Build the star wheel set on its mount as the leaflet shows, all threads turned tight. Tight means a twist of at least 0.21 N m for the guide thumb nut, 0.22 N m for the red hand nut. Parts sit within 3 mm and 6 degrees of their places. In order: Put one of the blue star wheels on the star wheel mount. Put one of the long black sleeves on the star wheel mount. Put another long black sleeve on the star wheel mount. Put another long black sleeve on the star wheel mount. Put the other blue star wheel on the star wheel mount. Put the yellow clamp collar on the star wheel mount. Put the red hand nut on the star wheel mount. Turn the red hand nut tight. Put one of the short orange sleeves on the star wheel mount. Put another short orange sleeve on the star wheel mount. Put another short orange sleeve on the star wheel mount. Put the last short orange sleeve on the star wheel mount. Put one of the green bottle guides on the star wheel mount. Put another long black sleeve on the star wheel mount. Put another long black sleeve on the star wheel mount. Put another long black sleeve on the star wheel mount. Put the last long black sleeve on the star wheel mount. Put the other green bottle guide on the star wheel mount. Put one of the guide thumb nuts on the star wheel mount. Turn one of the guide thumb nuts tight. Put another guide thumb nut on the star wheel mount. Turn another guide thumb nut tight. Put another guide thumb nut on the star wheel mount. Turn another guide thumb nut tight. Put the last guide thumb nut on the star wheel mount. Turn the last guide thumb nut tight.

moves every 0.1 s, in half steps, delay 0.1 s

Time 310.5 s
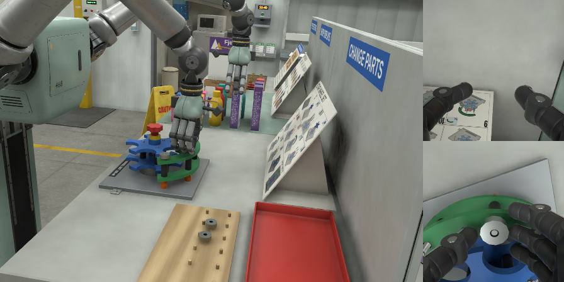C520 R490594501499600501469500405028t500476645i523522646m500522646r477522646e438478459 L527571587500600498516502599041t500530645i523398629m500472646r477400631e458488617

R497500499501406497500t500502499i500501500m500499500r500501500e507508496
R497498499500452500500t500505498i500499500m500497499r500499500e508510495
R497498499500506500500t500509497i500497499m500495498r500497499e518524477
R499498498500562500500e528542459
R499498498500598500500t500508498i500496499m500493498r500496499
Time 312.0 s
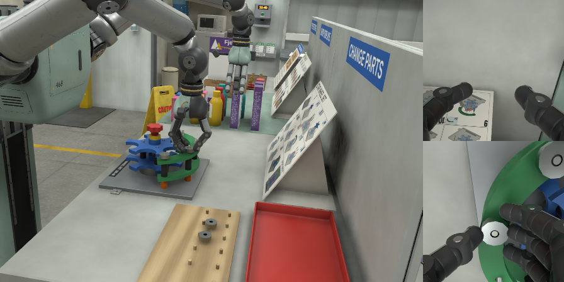C520 R491594501500600500404500528022t500481644i523515645m500520647r477516645e448496444 L527571587500600498516502599041t500530645i523398629m500472646r477400631e458488617

R494500499500618500500i500501501m500495499r500501501
R494500499500618500500t500505499e508514497
R496500500501618502500t500504499i500501501m500496499r500501501e503504501
R496500500501618502500t500502499i500501500m500496499r500501500e501498506
R496500500500616500500t500501499i500502500m500497499r500501500e502502503
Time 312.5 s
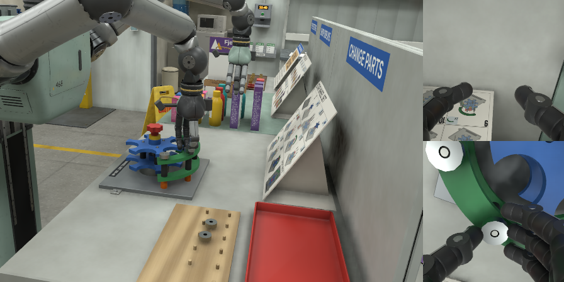C520 R490594501500600501482499598022t500481645i523516646m500520647r477517646e449499442 L527571587500600498516502599041t500530645i523398629m500472646r477400631e458488617

R496500500500616500500r500502500e504506502
R496500500500616500500r500501500e502502503
R497498499500618500500t500505499i500499500m500496499r500499500
R497498499500616500500t500508498i500497499m500494498r500498499e501502502
R497500499500600500500t500505499i500498500m500496499
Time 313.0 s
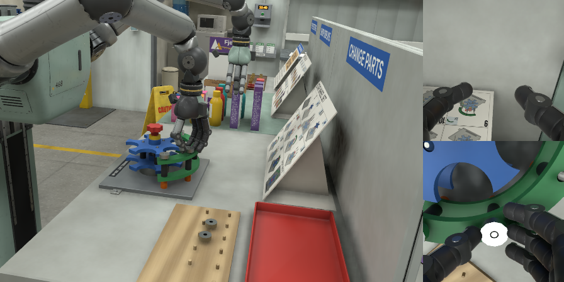C520 R490594501500600500579500561023t500480645i523518646m500520647r477518646e449500442 L527571587500600498516502599041t500530645i523398629m500472646r477400631e458488617

R497498499500556500500t500500499i500501500m500499500r500501500e501502502
R499498498502520499500t500498500m500501500r500502501
Ri500503500r500503501
R497500499500500500500t500498500i500503500m500501500
Ri500503500m500501500r500503500
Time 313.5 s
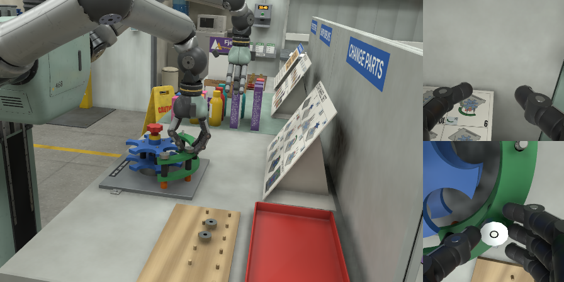C520 R490594501500600501599500517025t500479645i523518646m500521647r477518646e449500442 L527571587500600498516502599041t500530645i523398629m500472646r477400631e458488617

Rt500496500i500504500m500504500r500504500
Ri500504500m500503500r500504500
R497498499500492500500t500499500i500502500m500501499r500502500
R499498498500450500500t500497500i500503500m500502499r500503500
R498498497500406500500r500503500e493480511
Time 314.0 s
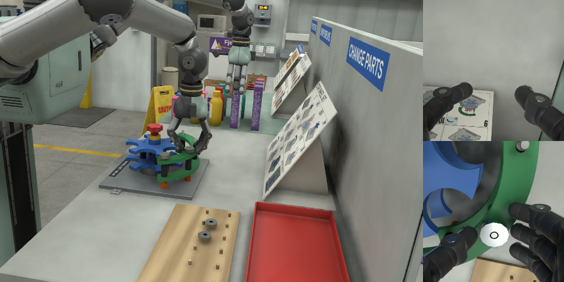C520 R490594501500600500598500520031t500475645i523523646m500524647r477523646e449500442 L527571587500600498516502599041t500530645i523398629m500472646r477400631e458488617

R499498498500386500500
R499498498502384499500e491474515
R500498500502382499500i500501500
R500498500500382500500
R500498500500382500500e490476522
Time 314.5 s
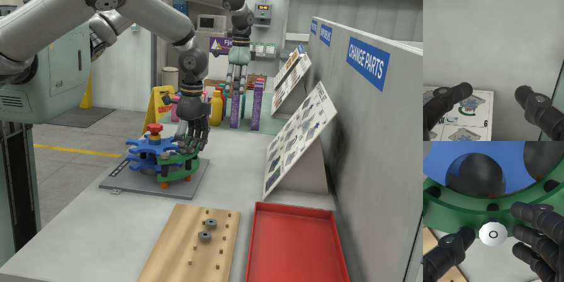C520 R490594501500600501537500593035t500473645i523525646m500526646r477526646e447494445 L527571587500600498516502599041t500530645i523398629m500472646r477400631e458488617

R501498502502384499500
R499498503502384499500
R497498502500384500500e489476528
R496500500499382498500
R495498503502380499500e487474529
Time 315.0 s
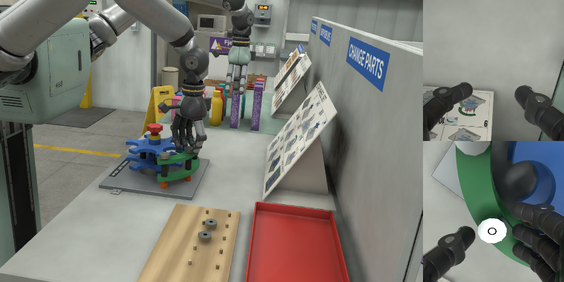C520 R491594502499600500434499575035t500473645i523526646m500526646r477526646e444487451 L527571587500600498516502599041t500530645i523398629m500472646r477400631e458488617

R492498503502384499500
R493498500500384500500e492486517
R492500498500382500500
R493498500502384499500e496496505
R491498496501382497500
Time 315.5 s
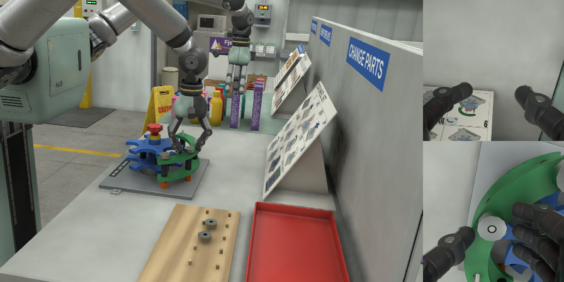C520 R490595503499600500403499474035t500473645i523526646m500526646r477526646e440481457 L527571587500600498516502599041t500530645i523398629m500472646r477400631e458488617

R491498496502382499500t500502500i500499500m500499500r500499500
R492498495500384500500t500505500i500496500m500495500r500495500
R493500493500394500500t500508500i500492500m500492500r500492500e498496504
R494498494502432499500t500511500i500490500m500490500r500489500e508508486
R497500495t500502499i500500501m500499500r500499500e511514484
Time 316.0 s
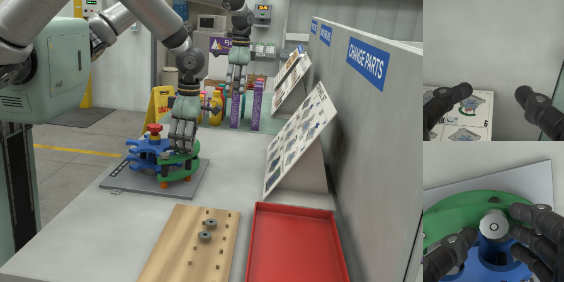C520 R488594502499600500477500403028t500477645i523522646m500522646r477522647e437478459 L527571587500600498516502599041t500530645i523398629m500472646r477400631e458488617

R498500497500500500500t500508497i500498499m500497499r500497499e510514489
R498500501500510500500t500513494i500495497m500494497r500495497e513518487
R499498503499542498500t500511496i500495498m500494498r500495498e524532474
R501498502499580498500t500507498i500497500m500495499
R503498501500600500500t500507497i500496499m500493498
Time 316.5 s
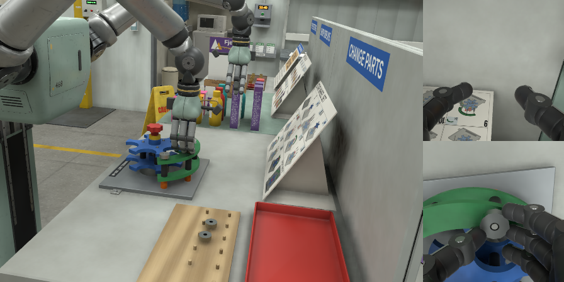C520 R488595502500600500474500403017t500484643i523517645m500519646r477514644e441482454 L527571587500600498516502599041t500530645i523398629m500472646r477400631e458488617

R503498501500608500500t500510496i500495499m500491498r500498500
R503498501500610500500t500513495i500495498m500491497r500497499
R504498500500610500500t500515494i500494498m500490497r500496499
R503498498500610500500t500517493i500493498m500489497r500496499e515524493
R502498496500608500500t500517492m500488496
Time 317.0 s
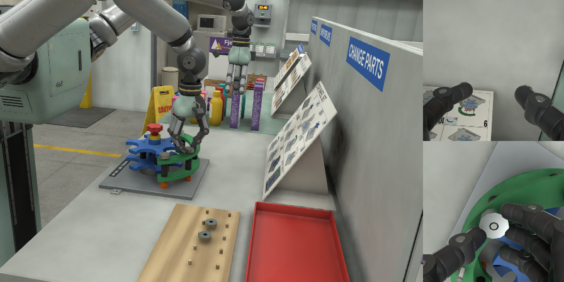C520 R490595504500600501405500469016t500484643i523516645m500518646r477511644e446491448 L527571587500600498516502599041t500530645i523398629m500472646r477400631e458488617

R501498494499594503500t500518492i500491497m500487496r500496499
R500498496499574503500
R497498495500562500500
R497498495500560500500m500486495
R497498495500560500500e506510499
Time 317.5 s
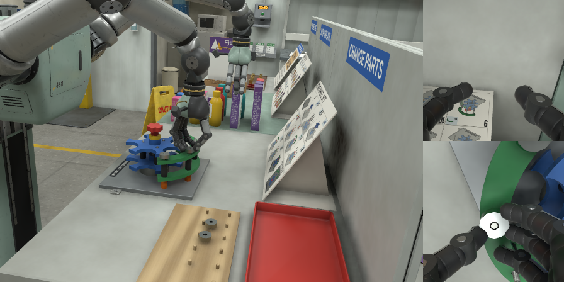C520 R492595503500600501411499547015t500485643i523515645m500518646r477506643e448496446 L527571587500600498516502599041t500530645i523398629m500472646r477400631e458488617

R494498494500560500500e502502503
R494498494500562500500e503504501
R494498494498562501500e506510499
R492498495498562501500e507514496
R492498495500558500500e506514494
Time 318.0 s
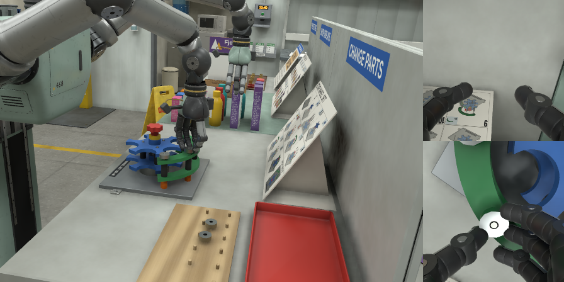C520 R493595502500600500450500587013t500486643i523515645m500517646r477506643e449498445 L527571587500600498516502599041t500530645i523398629m500472646r477400631e458488617

R491498496500538500500
hold
hold
R490498499501518502500
R489498497501536502500
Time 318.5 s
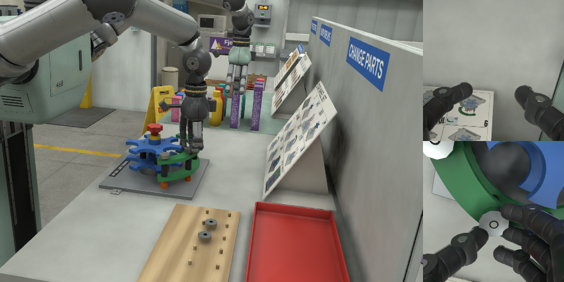C520 R493595502500600500476500597012t500486643i523516645m500516646r477506643e450499444 L527571587500600498516502599041t500530645i523398629m500472646r477400631e458488617

R489498497500544500500i500490497m500490496
R489498497500540500500e500500504
R488498500501526502500e498492508
Re501498506
hold
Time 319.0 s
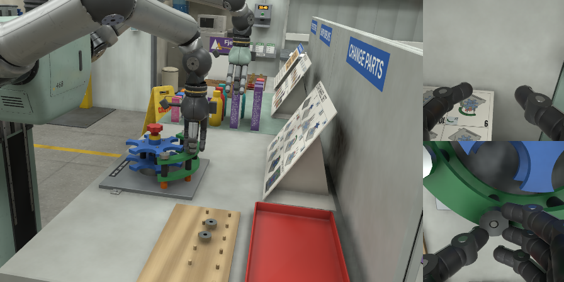C520 R493595501500600501506499600011t500486643i523516646m500515646r477506643e450500443 L527571587500600498516502599041t500530645i523398629m500472646r477400631e457488617

hold
R488498500498520501500
R488498500498536501500
R488498500500542500500e502504499
R488498500500542500500e496490505
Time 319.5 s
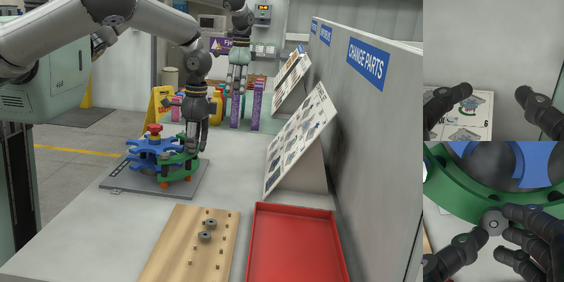C520 R493595500500600500519500598011t500486643i523516646m500515645r477506643e450501442 L527571587500600498516502599041t500530645i523398629m500472646r477400631e458488617

R485498502501528502500t500515493i500486495m500493498e496490509
Rt500516492i500488496m500491498r500499500
hold
hold
Rt500514493m500493497r500500501
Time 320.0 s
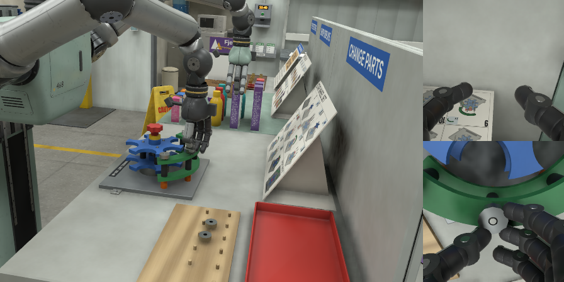C520 R494595500500600501539499592006t500489643i523517646m500513645r477505643e449499442 L527571587500600499516501599041t500530645i523398629m500472646r477400631e457488617

Rt500507497i500493498m500498499r500505502
Rt500494500i500502499m500507500r500514503
Rt500484502i500508500m500512501r500520503
R485498507498500501500t500483502i500509500m500513501
Rt500485501r500510501
R499498498500500500500t500493500i500503500m500504500
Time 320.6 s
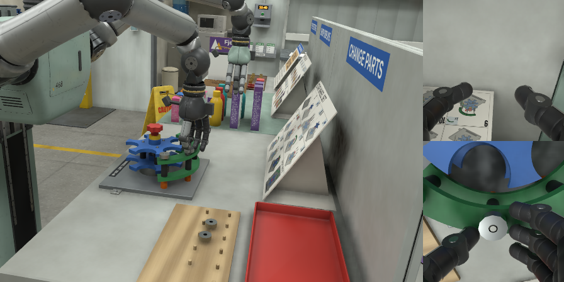C520 R492595501500600500539500592032t500475645i523525647m500525646r477524646e449499443 L526570587500600498516502599041t500530645i523398629m500472646r477400631e457488617

R501500497t500498500m500501500
Rt500501500
hold
R497498499500486500500t500503500i500497500m500497500r500496500
R497498499500464500500t500506500i500493500m500494500r500493500
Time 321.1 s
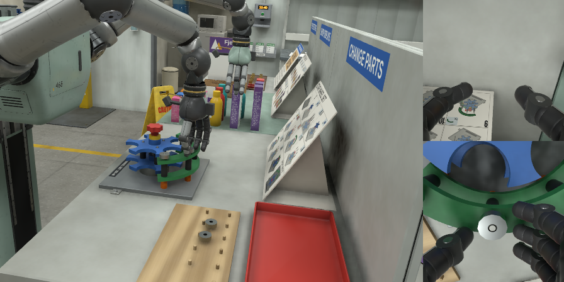C520 R492595501499600500538500593038t500471645i523526647m500527646r477526647e449499443 L527571587500600499516501599041t500530645i523398629m500472646r477400631e458488617

R497498499502462499500t500509500i500490500m500491500r500490500
R497500499t500511500i500489500m500489500r500490500
R499500498500498500500t500509500i500495500m500496500r500495500
R498500497500504500500t500504500i500496500m500501500r500496500
R496500498500504500500t500506498i500497499m500495499r500497499
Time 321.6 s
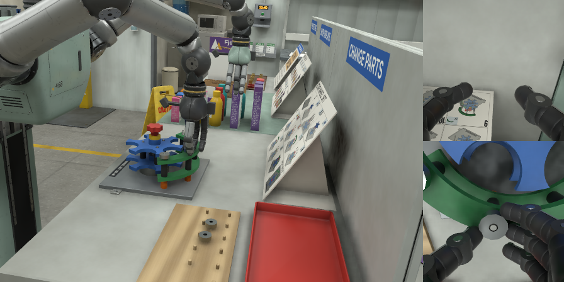C520 R492595501499600501520500598020t500481645i523515647m500519647r477515647e449498443 L527571587500600498516502599041t500530645i523398629m500472646r477400631e458488617

R497500499500506500500t500512495i500494498m500490497r500494498
R497500499500510500500t500513494i500493497m500489496r500494497
R497498499500514500500t500515494i500492497m500488496r500494498
R496498498500520500500
R496498498500526500500t500513495
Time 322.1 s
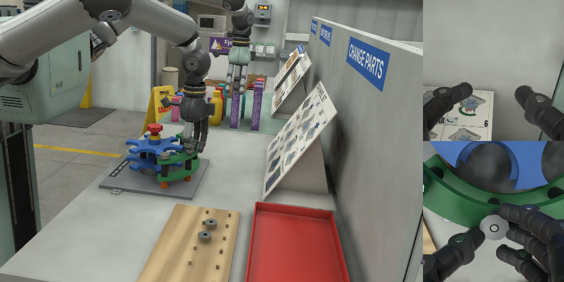C520 R492595500499600501529500596017t500483644i523513646m500518646r477508644e449499443 L527571587500600498516502599041t500530645i523398629m500472646r477400631e458488617

R496498498500524500500t500514494m500488496
R497498499t500516493i500492497m500486496r500498499
Rt500518492i500491497m500485495r500497499
hold
hold
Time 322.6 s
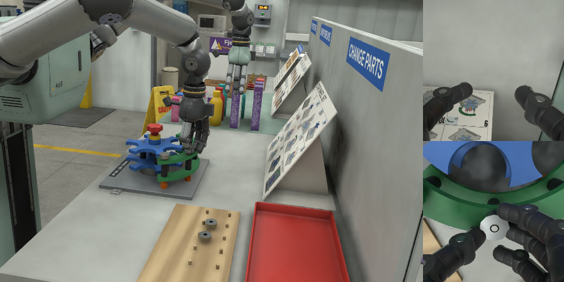C520 R492595500499600501541500591017t500484644i523512646m500518647r477505643e449500442 L527571587500600498516502599041t500530645i523398629m500472646r477400631e458488617

R497498499499514498500
R496498498499528498500
R496498498500534500500t500516493i500493497r500501500e503502501
R499498498500532500500
R499498498500522500500i500494498m500485495
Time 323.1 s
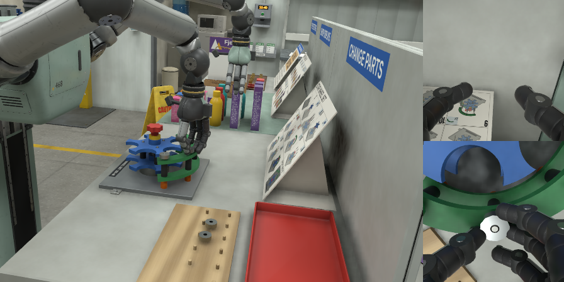C520 R492595500499600500557500582017t500484644i523512646m500519647r477504643e449501441 L527571587500600499516501599041t500530645i523398629m500472646r477400631e458488617

Rt500515493
hold
hold
R499498498500516500500
R499496498500528500500e499496503
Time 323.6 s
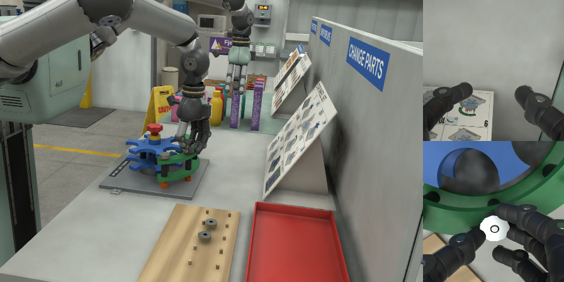C520 R491595500499600501562500578017t500484644i523511646m500519647r477505643e450501441 L527571587500600498516502599041t500530645i523398629m500472646r477400631e458488617

R498496497500534500500e495488508
R498498497499532498500
R501498497499522498500
R501496497500510500500i500496498
hold
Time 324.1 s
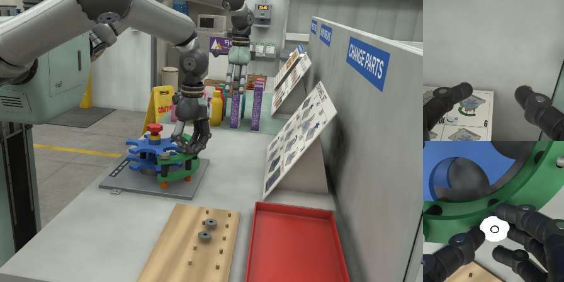C520 R491595500500600500578500562018t500483644i523511646m500519647r477505643e449500441 L527571587500600498516502599041t500530645i523398629m500472646r477400631e458488617

hold
R501496497500516500500
R500496496500530500500
R500496496499536498500
R500496496499534498500t500516493m500483494
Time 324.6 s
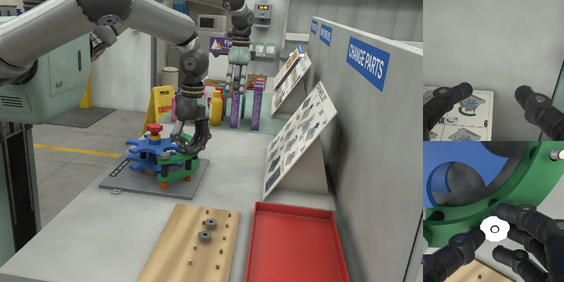C520 R491595499499600501586500552018t500483644i523511646m500519647r477505643e449501441 L527571587500600498516502599041t500530645i523398629m500472646r477400631e458488617

R500496496500522500500
hold
R501498497
Rt500517493i500492497m500484494e500496504
hold
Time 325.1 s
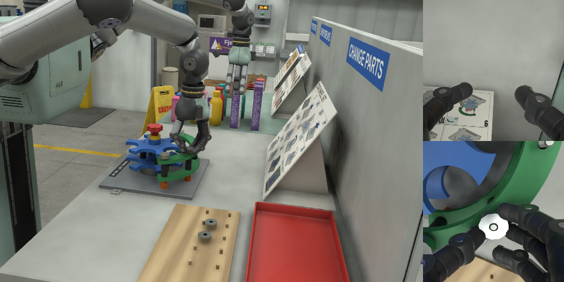C520 R491595499499600501591500541017t500483644i523513646m500518647r477505643e449502440 L527571587500600499516501599041t500530645i523398629m500472646r477400631e458488617

hold
R497498499500516500500
R496498500500528500500
R496498500500534500500
R496498500500532500500
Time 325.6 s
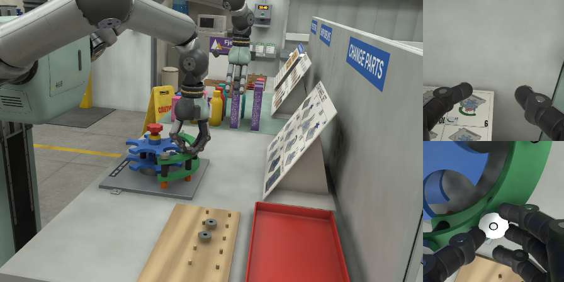C520 R491595499499600500596500529015t500484644i523513646m500517647r477505643e449502440 L527571587500600499516501599041t500530645i523398629m500472646r477400631e458488617

R497498502500522500500t500516493i500492497m500488495
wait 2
Rt500512495i500494498m500491496
Rt500504498i500498499m500497499
Rt500499500i500501500m500500501
Rm500501500r500501500
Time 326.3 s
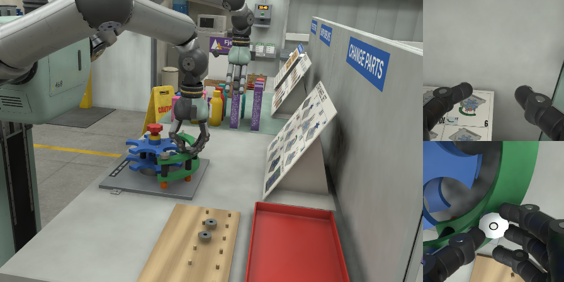C520 R490595499499600501598500518017t500483644i523514646m500517646r477505643e450503439 L527571587500600499516501599041t500530645i523398629m500472646r477400631e458488617

Ri500502500r500502500
R497498499t500500499m500501499r500502500
Rt500498500i500504500m500503500r500504501
Rt500494500i500509500m500507500r500511502
Rt500489500i500512500m500509500r500517503
Rt500492500i500508500m500506500r500515502
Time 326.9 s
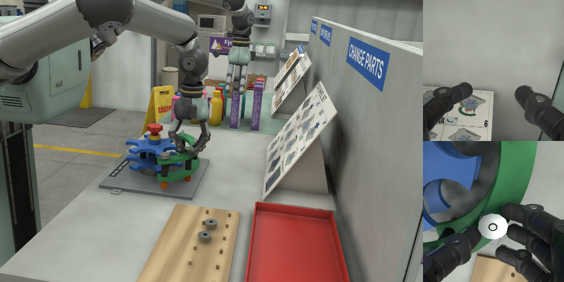C520 R491595499499600501599501517025t500478645i523519646m500521647r477510644e450503439 L527571587500600498516502599041t500530645i523398629m500472646r477400631e458488617

Rt500496500m500502500r500510501
R497486495500496500500r500506501e492480505
R498464489500486500500i500501500m500501500r500504501e479456508
R502460473500468500500e475458497
R507482451500444500500e478478480
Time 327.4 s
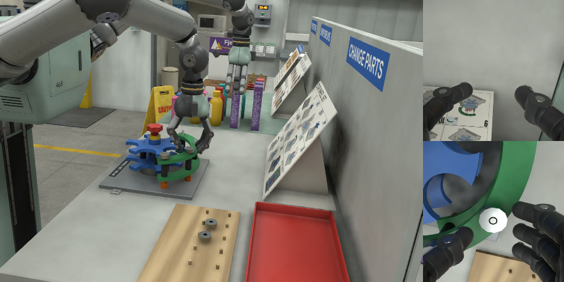C520 R491591498499600500598501521038t500471645i523527646m500527647r477526646e447498440 L527571587500600498516502599041t500530645i523398629m500472646r477400631e458488617

R511504434502428499500e482490471
R512512429500426500500e486504466
R512514432500426500500e488508470
R511518434500424500500e489504474
R511518434499422498500e487498480
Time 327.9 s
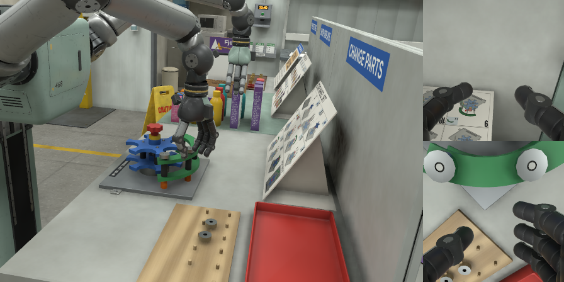C520 R494591482499600501567500574039t500471645i523527646m500528647r477527647e442495432 L527571587500600499516501599041t500530645i523398629m500472646r477400631e458488617

R511518434499422498500e491504478
R511520434500424500500e495522470
R511522434500424500500e497528469
R511522434500424500500e497530469
R511520434500424500500e498526473
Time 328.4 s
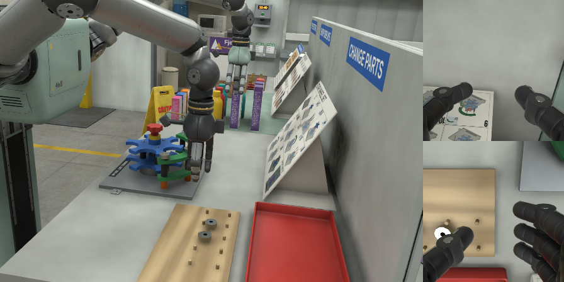C520 R498597464499600501501499600039t500471645i523527646m500528647r477527647e439498424 L527571587500600498516502599041t500530645i523398629m500472646r477400631e458488617

R510520437499424498500e497526476
R510522437499422498500e497528476
R510522437500422500500e499528479
R511522434500422500500e500528481
R512522436499426498500e499526484
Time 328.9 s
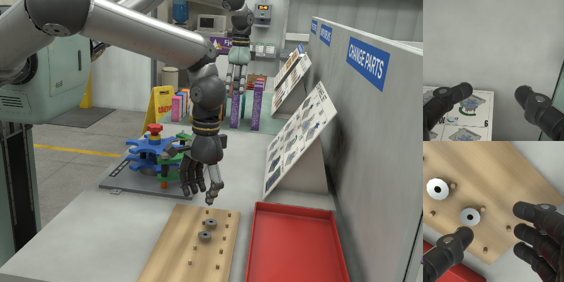C520 R501603447499600501434499576039t500471645i523527646m500528647r477527647e437505416 L527571587500600498516502599041t500530645i523398629m500472646r477400631e458488617

R511522439499428498500e500526486
R509518447500436500500e504524491
R506514456500446500500e504518495
R503510470500462500500e503514498
R500504488
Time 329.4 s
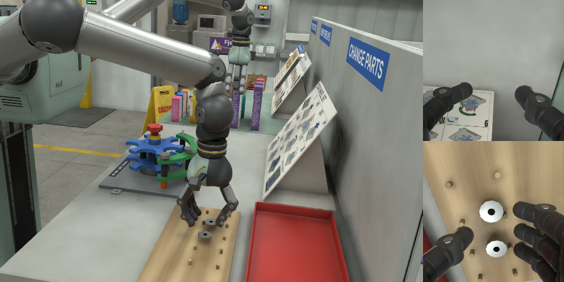C520 R505609431499600501403499523039t500471645i523527646m500528647r477527647e437511412 L527571587500600499516501599041t500530645i523398629m500472646r477400631e458488617

R499500498499496498500
hold
hold
hold
R498498501
R498498504
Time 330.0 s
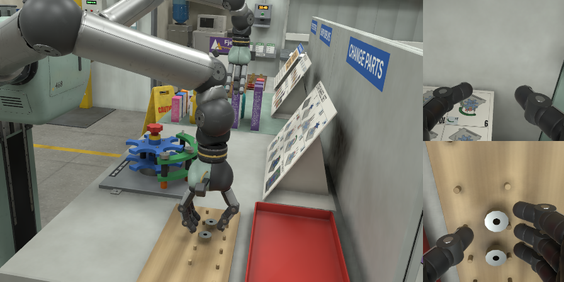C520 R505610429500600500401500515039t500471645i523527646m500528647r477527647e436512412 L527571587500600499516501599041t500530645i523398629m500472646r477400631e458488617

hold
hold
hold
R496510500
R494522501
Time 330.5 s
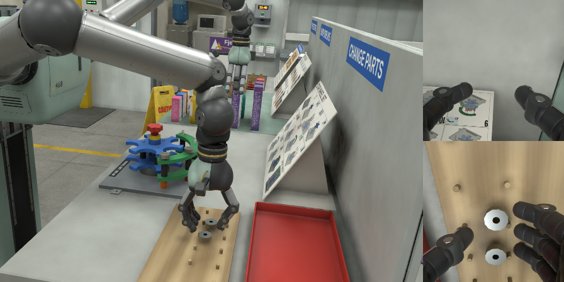C520 R505610430500600500401500515039t500471645i523527646m500528647r477527647e436512412 L527571587500600499516501599041t500530645i523398629m500472646r477400631e458488617

R493526500
R497524499t500501500i500499500m500498500r500498500e508524497
R498518501t500505500i500495500m500495500r500495500
R497510499r500495500
R497504499t500505500i500495500m500495500r500495500
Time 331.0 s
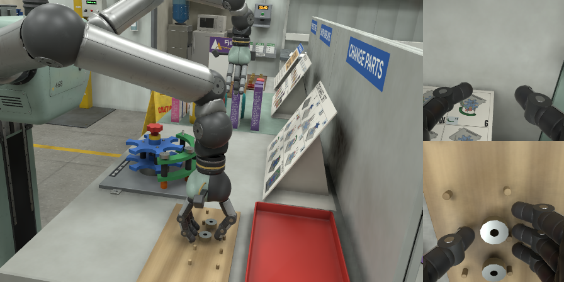C520 R505616430500600500401500515034t500473645i523525646m500525647r477524647e437516411 L527571587500600499516501599041t500530645i523398629m500472646r477400631e458488617

Rt500505500i500495500m500495500r500495500
Rt500505500i500496500m500495500
Rt500503500i500499500m500499500r500498500
Rt500505498i500498499m500497499r500497499
Rt500505498
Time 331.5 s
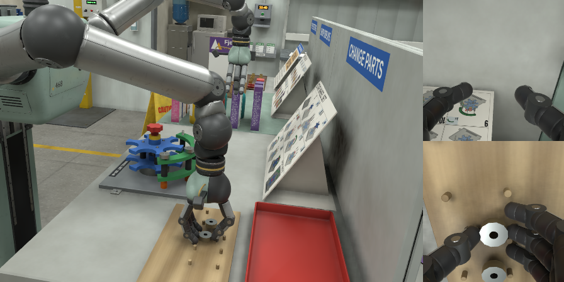C520 R504617430500600500401500515024t500479645i523519646m500521647r477519647e437516411 L527571587500600499516501599041t500530645i523398629m500472646r477400631e458488617

Rt500506498i500497499m500495499r500497499
Ri500498500
R498494501t500504499
R497472502500494500500m500494498
R496448509500486500500i500499500r500499500
